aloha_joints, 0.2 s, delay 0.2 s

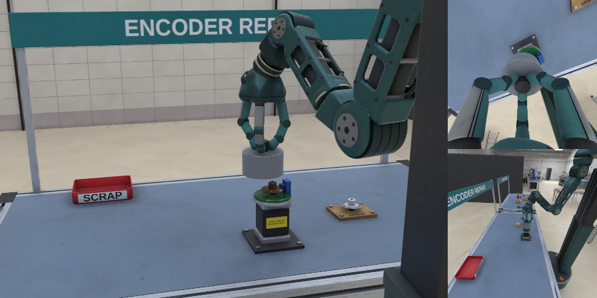R joints -21 15 116 14 -93 164, 450 171 220, 0 0 -100, -73 -68 0, 19, tips 0 -18 151, 16 9 151, -15 9 151. Torso joints 845. Base. Camera -553 331 476, 96 -8 -25, -8 -100 -1
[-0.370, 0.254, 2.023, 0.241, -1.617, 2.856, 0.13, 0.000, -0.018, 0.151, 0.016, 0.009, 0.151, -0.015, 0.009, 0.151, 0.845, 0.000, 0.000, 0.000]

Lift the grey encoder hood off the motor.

[-0.545, 0.294, 1.829, 0.215, -1.454, 2.866, 0.03, 0.000, 0.002, 0.140, -0.010, -0.005, 0.134, 0.011, -0.005, 0.134, 0.845, 0.000, 0.000, 0.000]
